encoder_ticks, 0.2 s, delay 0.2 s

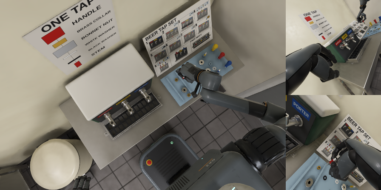R joints -25 54 -15 127 15 -49 40, 423 -322 977, 3 0 -100, 100 2 3, 0, tips 17 34 107, 24 53 109, 6 45 64, -14 43 57. L joints -40 41 9 92 -49 58 69, 330 371 977, 37 -39 -84, -61 59 -53, 22, tips 17 -27 123, 25 -66 124, 6 -66 125, -14 -66 121. Torso joints 843. Base. Camera 316 44 2107, 15 -13 -98, -65 -76 0
1762,2660,1874,3494,2214,1493,2505,0,17,34,107,24,53,109,6,45,64,-14,43,57,1596,2514,2151,3100,1495,2709,2828,22,17,-27,123,25,-66,124,6,-66,125,-14,-66,121,843,0,0,2048

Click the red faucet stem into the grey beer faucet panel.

1875,2545,1730,3545,2062,1312,2579,0,18,39,105,25,49,107,6,44,64,-13,43,57,1596,2513,2151,3100,1495,2709,2827,22,17,-27,123,25,-66,124,6,-66,125,-14,-66,121,843,0,0,2048
